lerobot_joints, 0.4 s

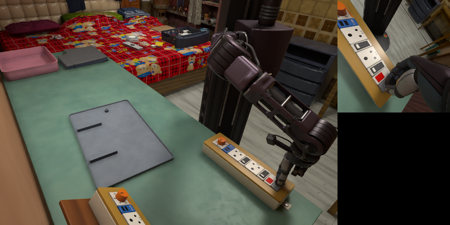R joints 105 24 -126 76 132 -68 -102, 517 -109 73, 22 -22 -95, -69 66 -31, 14, tips 13 25 105, 20 52 105, 5 52 105, -8 35 49, -18 34 45. Torso joints 582. Base. Camera 845 -505 568, -80 15 -58, 15 99 4
{"j1.pos": 104.9, "j2.pos": 24.4, "j3.pos": -126.3, "j4.pos": 76.1, "j5.pos": 132.5, "j6.pos": -68.1, "j7.pos": -101.8, "grip.pos": 18, "thumb_x.pos": 12.8, "thumb_y.pos": 24.9, "thumb_z.pos": 104.5, "index_x.pos": 20.1, "index_y.pos": 51.7, "index_z.pos": 104.8, "middle_x.pos": 4.9, "middle_y.pos": 52.3, "middle_z.pos": 105.2, "ring_x.pos": -8.2, "ring_y.pos": 34.5, "ring_z.pos": 49.5, "little_x.pos": -18.2, "little_y.pos": 34.3, "little_z.pos": 44.6, "t1.pos": 582.0, "forward.pos": 0.0, "left.pos": 0.0, "turn_left.pos": 0.0}

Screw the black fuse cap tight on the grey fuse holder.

{"j1.pos": 106.9, "j2.pos": 30.9, "j3.pos": -126.6, "j4.pos": 86.2, "j5.pos": 122.0, "j6.pos": -49.6, "j7.pos": -43.3, "grip.pos": 0, "thumb_x.pos": 13.2, "thumb_y.pos": 35.3, "thumb_z.pos": 101.6, "index_x.pos": 19.4, "index_y.pos": 49.1, "index_z.pos": 104.0, "middle_x.pos": 4.9, "middle_y.pos": 48.6, "middle_z.pos": 103.7, "ring_x.pos": -8.2, "ring_y.pos": 35.6, "ring_z.pos": 47.6, "little_x.pos": -18.1, "little_y.pos": 34.7, "little_z.pos": 43.7, "t1.pos": 581.8, "forward.pos": 0.0, "left.pos": 0.0, "turn_left.pos": 0.0}
